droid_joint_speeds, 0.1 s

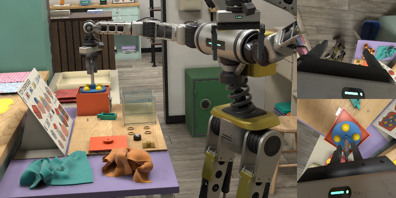R joints 91 84 -86 59 -93 94 -141, 351 -659 210, 0 -1 -100, 90 44 0, 30. L joints 169 66 -140 92 -63 115 -103, 340 420 444, 0 0 -100, 84 -54 0, 110. Torso joints 474. Base. Camera 1163 1461 697, -45 -85 -27, -88 47 -4

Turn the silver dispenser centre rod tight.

[-0.01, 0.00, 0.01, -0.03, 0.04, 0.00, -0.09, 1.00, 0.00, 0.00, 0.00, 0.00, 0.00, 0.00, 0.00, 0.00, 0.000, 0.000, 0.000, 0.00]
